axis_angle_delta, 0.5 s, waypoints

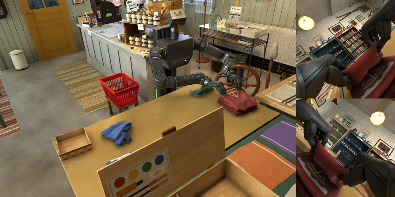R 621 -8 89, 66 18 -73, 71 18 68, 3, tips 13 30 104, 18 46 107, 3 45 107, -10 36 101, -23 40 92. L 630 109 89, 64 -24 -73, -69 25 -68, 2, tips 13 -31 105, 18 -46 106, 4 -45 107, -11 -37 102, -24 -40 92. Base. Camera 1533 -1090 888, -76 40 -52, 51 86 -8

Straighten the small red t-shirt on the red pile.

right position: -0.7 0.0 -0.9; rotation: 0.18 0.93 -0.32 0.1; gripper: 0.0; thumb: 0.6 3.9 -2.6; index: -0.3 -2.7 -1.4; middle: 0.1 -1.5 -0.8; ring: 0.1 -0.3 -0.2; little: 0.0 0.0 0.0
left position: -0.7 0.1 -1.0; rotation: 0.44 0.54 0.71 0.1; gripper: 0.0; thumb: 0.5 -4.2 -2.7; index: -0.3 2.8 -1.5; middle: 0.0 1.5 -0.9; ring: 0.1 0.3 -0.2; little: 0.0 0.0 0.0
base: 0.0 0.0 0.0
